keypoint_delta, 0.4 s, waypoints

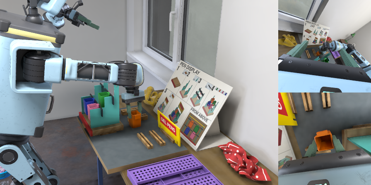R -16 715 1443, 10 98 -18, -88 0 -48, 48. L -246 299 1695, 87 31 -37, -23 -40 -89, 110. Base. Camera 804, 0 38 93, 100 -1 0

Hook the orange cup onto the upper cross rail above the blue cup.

R472359537507491555531510543
